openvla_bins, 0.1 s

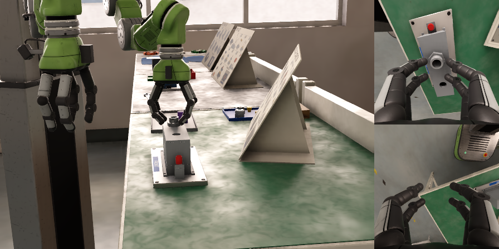R -212 -10 899, 3 97 25, 26 -25 93, 52, tips 18 -34 147, 18 34 146, -18 34 147, -18 -33 146. L -36 -16 1249, 1 98 18, 99 1 -15, 36, tips 19 26 147, 18 -26 146, -18 -25 146, -18 26 147. Base. Camera 412, -3 -97 -24

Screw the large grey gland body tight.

128 128 128 128 128 128 105 128 128 128 128 128 128 128 128 128 128 128 128 130 128 128 128 88 119 73 128 128 128 128 128 128 128 128 128 128 128 128 128 128 128
